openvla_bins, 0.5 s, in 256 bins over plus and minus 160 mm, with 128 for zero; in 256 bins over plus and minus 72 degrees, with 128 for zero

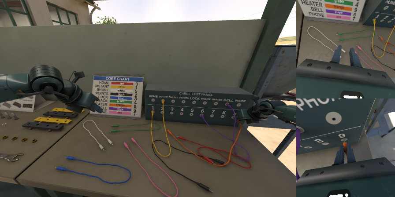R 536 125 622, 9 41 91, 99 4 -11, 10. L -226 48 452, 18 47 87, 96 12 -27, 26. Base. Camera 467, 0 -90 -43

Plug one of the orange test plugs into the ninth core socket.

129 124 136 128 128 128 0 128 128 128 128 128 128 61 128 128 128
